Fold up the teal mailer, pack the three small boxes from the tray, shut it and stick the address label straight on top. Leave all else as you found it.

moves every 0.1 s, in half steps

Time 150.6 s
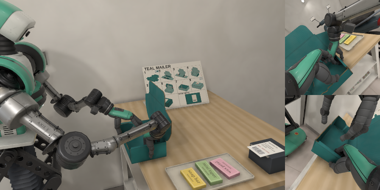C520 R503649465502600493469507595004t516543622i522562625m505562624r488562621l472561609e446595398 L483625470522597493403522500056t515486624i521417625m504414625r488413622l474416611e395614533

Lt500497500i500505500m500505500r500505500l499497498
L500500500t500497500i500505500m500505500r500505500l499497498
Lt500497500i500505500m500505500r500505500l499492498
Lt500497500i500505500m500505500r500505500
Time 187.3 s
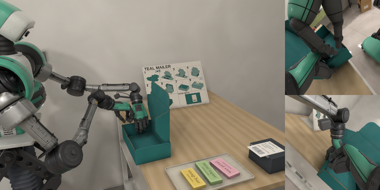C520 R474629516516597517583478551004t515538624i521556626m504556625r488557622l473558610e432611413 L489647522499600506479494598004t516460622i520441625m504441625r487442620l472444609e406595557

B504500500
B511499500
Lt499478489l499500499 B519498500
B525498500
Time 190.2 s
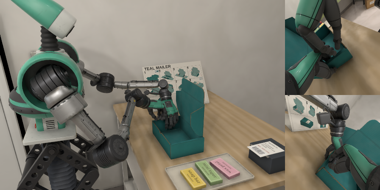C520 R515632522516597518582476552002t515538624i521556626m504554624r488556621l473558610e470611418 L528647530498600506478494597004t516459623i522440625m504440625r487442621l473444608e446594564

R504526499
R504530499m499504501r500501500
Rm499505501
hold
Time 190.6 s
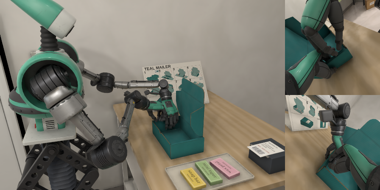C520 R514633522518596519582474552002t515538624i521556626m504553624r488556621l473558610e469612418 L528647530497600505478494597004t516459623i522440625m504440625r487442621l473444608e446594564

Rm500507502
hold
Rm500508502 Lt499482492i499514495l499502499
Ri499500499 Lt499486494i499511496m500501499
Rm499508502 Lt498489496i499510497
R507520498496500507500m499509502 Lt498491497i499509497m500500499r500502500l500502500
R509520498i500499500 Lt498493497i500508497m500499500r500501500
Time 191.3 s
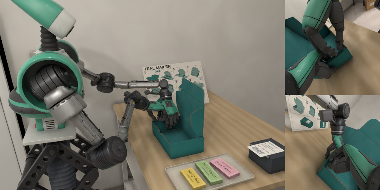C520 R514633522518596520582474552003t515538624i521557625m504555625r488557621l473558610e469612418 L528647530497600504478495598005t516460623i521440625m504439625r487442621l472444608e446594564

R509520498i500498500m500508502 Li500508498l500501500
Rm500509503 Lt498493498m500504499r500502499l500502500
Ri500498500 Lm500504499
Ri500498500 Lt499493498i500507498m500503499
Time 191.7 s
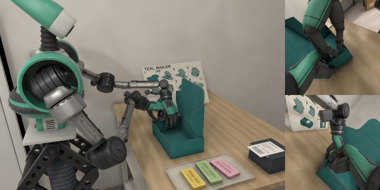C520 R514633522518596520582474551003t515538624i521556625m504556626r488557621l473558610e469612417 L528647530497600504478495598005t515460623i521440626m504440625r487442621l472444609e446594564

R509524498
Lr501501500
R507526498 Li499507498
R507528496 Lt499493498m500501500
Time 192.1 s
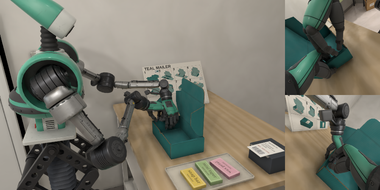C520 R514633522518596520582474551003t515538624i521556626m504556626r488557621l473558610e469612417 L528647530497600504478495598006t516461623i521440626m504440625r488441621l472444609e446594564

Rm499508501
Ri499498499
Lt499492498i500508498m500503499
R509528496
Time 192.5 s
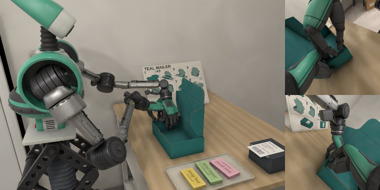C520 R514633522518596521581473552004t515538624i521557625m504556625r488557621l473558610e468612417 L528647530497600504478495597005t515460624i521440626m504440625r488441621l472444609e446594564

hold
R509528496
Ri500497499
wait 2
Rm500508502 Lt500496499i500504499m500501500l500501500
Ri500496500 Lt500499500i500499500m500499500r500499500l500499500
Lt500501500
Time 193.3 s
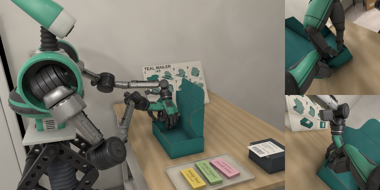C520 R514633522519596521581473551003t515538624i521556626m504556625r488557621l473558610e468612417 L528647530496600504478495597007t515461624i521439626m504439626r488441621l472443609e447594563

Lt500502500i500499500m500498500r500498500l500498500
Lt500503500i500498500m500498500r500498500l500498500
Ri500497499 Lt500503500i500498500m500497500r500497500l500498500
Lt500509500i500494499m500493500r500493500l500493500
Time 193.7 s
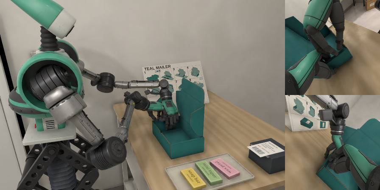C520 R514633522518596521581474552003t515538624i521555626m504556625r488557621l473558610e469612417 L528647531496600504478495597013t515464624i521436627m504436625r488438621l473440609e446594564

Li500496499m500496500r500495500l500492500
Rm499508502 Lt500507500i500498499m500499500l500492500
hold
Ri500498498
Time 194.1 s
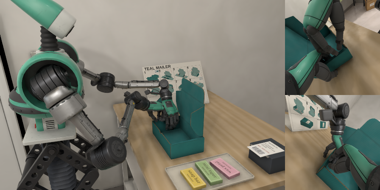C520 R514633522518596520581474552003t515538624i521555626m504556625r488557621l473558610e469612417 L528647531496600505478495597024t515472624i521433625m504434625r488433621l473432609e447594564

Rm498507502
L499498498
R507528496 L501494498
R508528494m499507502 L501490498
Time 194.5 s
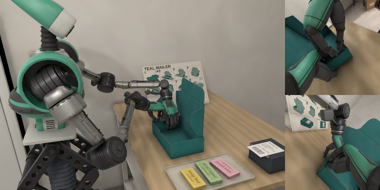C520 R515634522518596520581474552004t515538624i521556624m504557626r488557621l473558610e469612417 L528647531496600505478494597024t515472624i521433625m504434625r488433621l473431609e447594563

R507530492i499497500 L502488499
L502488499
Rm499504501
hold
Rm500501500
Ri500498500
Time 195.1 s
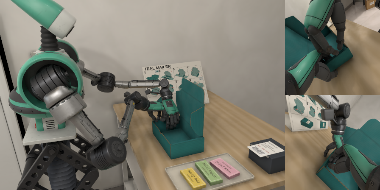C520 R515633522519596521581473552005t515538624i521555625m504560627r488557621l473558610e469612417 L528647531497600506478493597024t515472624i521433625m504434625r488433621l473431609e447593563

Rm500500499
Rm500500499
hold
Ri500499499m499500500
R508526494
R506516493
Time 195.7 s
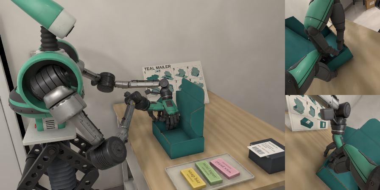C520 R515633522518596520581474552003t515538624i521555625m504556625r488557621l473558610e469612417 L529647531497600506478494597024t515472624i521433625m504434625r488433621l473431609e447593564

R506504495i500499500
R505494497m500502501
R500482492
R489470480i500501500
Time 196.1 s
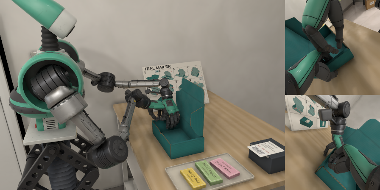C520 R515631521516597518582477552003t515538624i521554625m504557626r488557621l473558610e470611417 L529646530498600506479494598024t515472624i521433625m504434625r488433621l473431609e447593564

R496468470497496503500t500494500i500507500m500509501r500506500l500506500 L496480501
R522480461494488505500t500488500i500513500m500511500r500511500l500509500 L496444499
R550488450492482506500r500509500e532466453 L498432499
R565492442490476505500t500494500r500506500l500507500 L500448500
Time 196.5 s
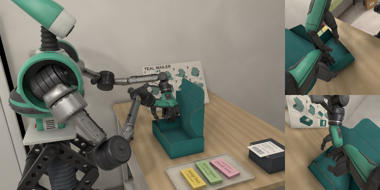C520 R520627512512598515578481560024t515527624i521565625m504567626r488566621l473567610e473608411 L528636531499600506479494598024t515472624i521433625m504434625r488433621l473431609e446592567

R572492440490474507500 L500468500
R572494438488474507500 L498474499
R565508442488474505500 L496476507495492503500t500501500m500499500r500499500l500499500
R554536451490474505500 L489478522485478510500
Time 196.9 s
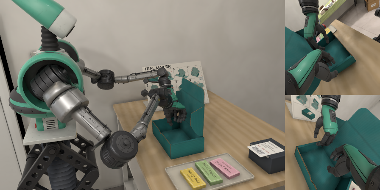C520 R534628499506599508565490575026t515526624i521568625m504568626r488568621l473570610e480599402 L528630531498600503475496597024t515473624i521433625m504433625r488433621l473431609e446591568

R535562466490474507500 L477484537475466515500
R515580484488474505500 L462488543469456520500
R502578499491478504500 L467494557467452520500
R503566503493482504500 L486498575467454520500
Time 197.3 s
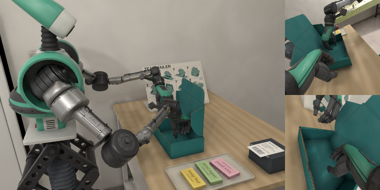C520 R537644496501600501551498586026t515526624i521568625m504568626r488568621l473570610e480598402 L521628540488597479446512583025t515473624i521433625m504433625r488432621l473430609e436594574

R506544502495488503500 L509496582467456520500
R504530501 L526488574469456520500
R502522499 L538480557469454520500
R501520498 L544472536467452521500
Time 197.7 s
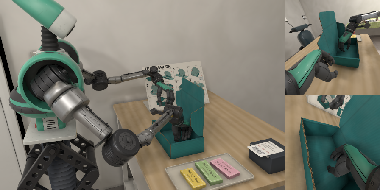C520 R538650496500600500548500588026t515526624i521568625m504568626r488568621l473570610e481599404 L527624553486587453420519558025t515473624i521433625m504433625r488432621l473430609e434594576

R498520499 L546470520467452521500
R498520499 L545474517467452520500
R498518499 L546478513467452520500
R498520499m501500500 L546488505467452521500e495510496
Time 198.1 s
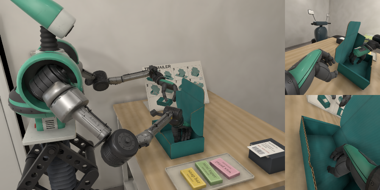C520 R538651496500600500548500588027t515526624i521567625m504568625r488568621l473570610e480599405 L536618556495571430404516522025t515473624i521433625m504433625r488432621l473430609e436594575

L541498487467452521500e482520497
L530510469467450521500
L514516460472456519500
Rt501505500i500499500m499499500 L501516463477464514500
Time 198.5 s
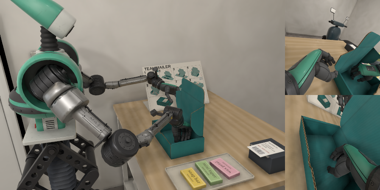C520 R538651496500600500548500588027t515526624i521567625m505567625r488568621l473570610e480599405 L542619549512554417401503488025t515473624i521433625m504433625r488432621l473430609e431600573

Rt501509498i500497499m499498499 L497508476485478510500
Rt501511498i500496499m500497499 L499504489493490504500
Rt501510498
Rt500499501i500503501m500502501
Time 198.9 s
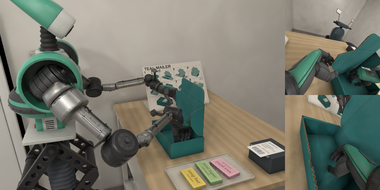C520 R538651496500600499548501588022t515528624i521564624m504565624r488568621l473570610e480599405 L541620546517550415402500481025t515473624i521433625m504433625r488432621l473430609e426603573

Rt501498501
hold
Ri500502501
Rt501500501i500502501 L504502501
hold
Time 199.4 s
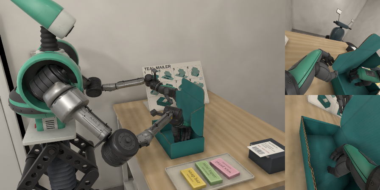C520 R538651497500600500548500588026t514525624i521566625m504567625r488568621l473570610e480599405 L541620547517550415402500481025t515473624i521433625m504433625r488432621l473430609e426602573

Ri500503501
hold
hold
R499520498t502501500 L470506495501492496500
Ri500503500 L439510486501484490500
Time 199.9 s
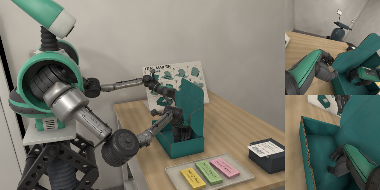C520 R538651497500600500548500588027t515525625i521566625m504567625r488568621l473570610e480599405 L537621546521551416403502477026t515473624i522432625m504433625r488432621l473430609e423603574

L429514471501480490500
Ri500503500 L441512458502482492500i499501500
Ri500503501 L463508454501486496500i499503499
L482504455499488502500
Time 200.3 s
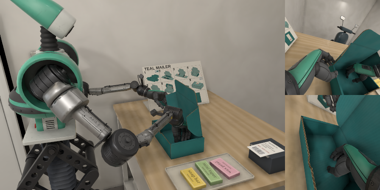C520 R538651496500600500548500588027t515526624i521568625m504567625r488568621l473570610e480599405 L527622538533550420406508466027t515473624i521430626m504433626r488432621l473430609e405608575

L495502455497488503500i500505499
L500502450498486501500i500505499
Rt501502500 L510498445499480504500i500505499
L521492444497474510500i500505499
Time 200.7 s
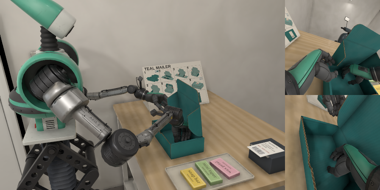C520 R538651497500600500548500588027t515525624i521567625m504567625r488568621l473570610e480599405 L528622528542550425411505454026t515473624i520433625m504433626r488432621l473430609e403613568

Ri500502500 L535488450495468511500
L548488456492466512500
Rt501502500 L554492464492468512500i501501501e548522408
L554496472493470510500i501499501e551508434
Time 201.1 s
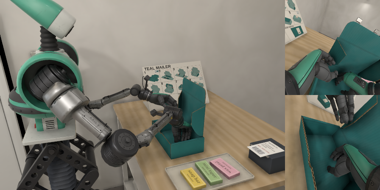C520 R538651496500600500548500588027t515526624i521568625m504567625r488568621l473570610e480599405 L536620521554550432423497437024t515473624i521437624m504433626r488432621l473430609e410620548

L550500479496474507500i501498501e545500459
L546502486496478507500i500497501e541496474
L537502496493486508500i500496501e537492494
Ri500500501 L527500502491494508500e528490510
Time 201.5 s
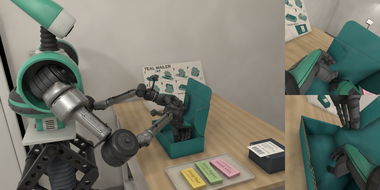C520 R538651496500600500548500588027t515526624i521568625m504567625r488568621l473570610e480599405 L545619519561550439434490426024t515473624i521435626m504434625r488432621l473430609e419620543

L516500503i500497500m500499500
Lm500498500
hold
Rt502503500 L499502502500502500500i500499500
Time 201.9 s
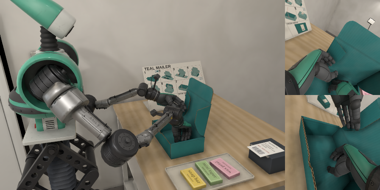C520 R538651497500600500548499588027t515526625i521567626m504567625r488568621l473570610e480600405 L546619519561550438434487426025t515473624i521433625m504434625r488432621l473430609e421619544

L480502505506510495500m500497501
L455502510512520489500
L442506519512530487500
L443508529508536488500m500501500
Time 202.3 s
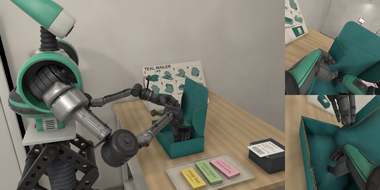C520 R538651496500600501548499588027t515526625i521568626m504567625r488568621l473570610e480600405 L536619521554550433423497436026t515473624i521433625m504431626r488432621l473430609e413619552

Ri500500499 L455506541504538493500
L468504551501538496500i500499500e480430625
L483500558501536498500
L493500560500530500500i500501500
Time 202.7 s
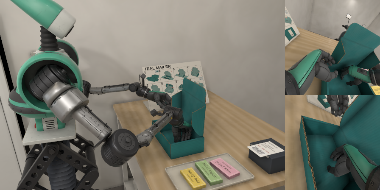C520 R538651496500600500548500588026t515527624i521568625m504567625r488568621l473570610e480599405 L529620530537550422409500458026t515473624i521432625m504433625r488432621l473430609e408607576

Rt501502500 L498498541i500501500
L501500519498506499500
hold
hold
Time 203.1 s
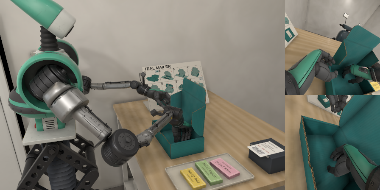C520 R538651496500600500548500588026t515527624i521568625m504567625r488568621l473570610e480599405 L529620534533550420407500462026t515473624i521433625m504433625r488432621l473430609e408601582

hold
R498506499 L493498525t500503500i500497500m500497500r500497500l500497500
R498494499 L482492547502500501500t500507500i500493500m500493500r500493500l500493500
R499482502 L476484560513498498500t500507500
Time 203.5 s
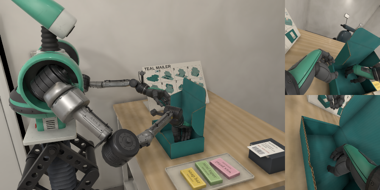C520 R538651496500600499548501588024t516528624i521568625m504567625r488568621l473570610e480599405 L527619540533551421408500462035t515478624i521428625m504428625r488428621l473426609e405599584

R496464501t500497500i500502500m500503500r500503500l500502500 L480478555526498495500
R483428495t499490500i500508500m500508500r500508500l500508500 L490470549542496491500
R470396487t499485500i500513500m500513500r500512500l500511500 L502462544551494490500
R463392462t499482500i500516500m500515500r500513501l500516499 L512454537556494487500
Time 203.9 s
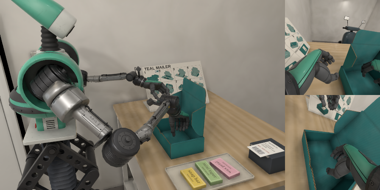C520 R534634495500600500548500588046t515517625i521578625m504578625r488578622l473580610e481597401 L525613551539570441409518462040t515481624i521426625m504426625r488425621l473424609e402593589

R463410433500502500500t500485500i500513500m500514500r500514500l500513499e493462425 L520452533556494487500
R467446401499514502500 L523452530556494487500
R476474383499526502500m500504500 L525454528555494489500
R504494378499534502500 L526454526555494489500
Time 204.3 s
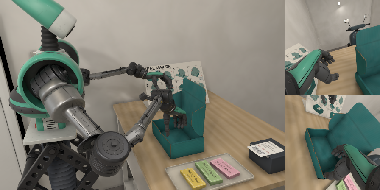C520 R528625474501600500559499581069t515505625i521588625m504589625r487589622l473591609e476589383 L531604559548584474414540470040t515481624i521426625m504426626r488425621l473424609e406591590

R538498386499536502500 L526454526556492487500
R576502405499536502500 L525456528558492488500
R602504428499534502500 L524460526553494490500
R616504440498534499500 L516474517533496493500
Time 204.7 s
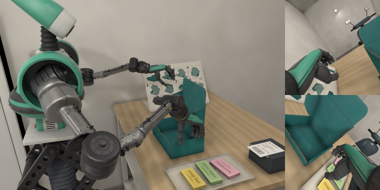C520 R545625456499600501577500564069t515505625i521588625m504589625r488589622l473591609e472584374 L536594566555583509419556484040t515481624i521426625m504426625r488425621l473424609e412591589

R619504443498536499500
R619504443500536500500
R612510445501534498500 L500500500
R595538453499524498500
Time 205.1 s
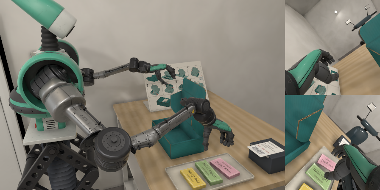C520 R566627446499600501589501545069t515505625i521588625m504589625r488589622l473591609e478586382 L536594566556582511419557485040t515481624i521426625m504426626r488425621l473424609e413591589

R571562464499514498500
R539550482
hold
R500502500
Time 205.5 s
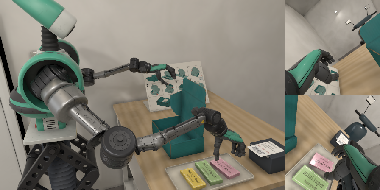C520 R576635441499600500592500540069t515505625i521588625m504589625r488589622l473591609e481588388 L536594566556582511419557485040t515481624i521426625m504426626r488425621l473424609e413591589

hold
R500500500
hold
L498500499
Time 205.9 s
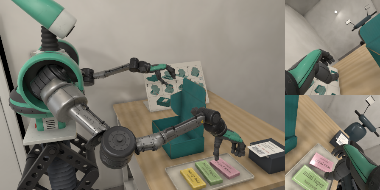C520 R576635441500600500592500540069t515505625i521588625m504589625r488589622l473591609e481588388 L536594566556582511419557485040t515481624i521426625m504426626r488425621l473424609e413591589

L496500499
hold
hold
hold
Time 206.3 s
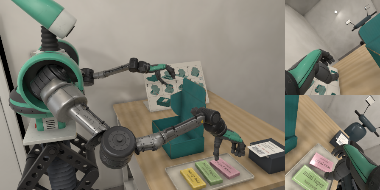C520 R576635441500600500592500540069t515505625i521588625m504589625r488589622l473591609e481588388 L536594566556582510419557485040t515481624i521426625m504426626r488425621l473424609e413591589

R498520506i500499500r500498500l500499500
R496540513500498500500t500505500i500497500m500499500
R495552517t500502500i500499500
R497548516500498500500
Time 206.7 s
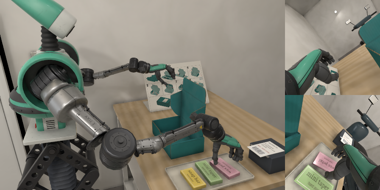C520 R575643444500600500591500541065t515507625i521586625m504588625r488588622l473589609e481590390 L536594566556582511419557485040t515481624i521426625m504426626r488425621l473424609e413591589

R497540510t500499500m500499500
R499530504
R500524500
R500522500
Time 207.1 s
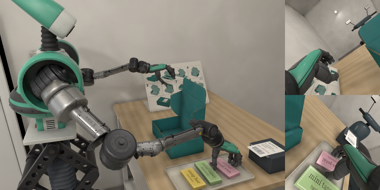C520 R575650445500600500591500541065t515507625i521587625m504587626r488588622l473590609e480592392 L536594566556582511419557485040t515481624i521426625m504426626r488425621l473424609e413591589

R498514499
hold
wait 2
R500500500t500505500i500494500m500494500r500494500l500493500
Rt500510500i500488500m500489500r500489500l500487500
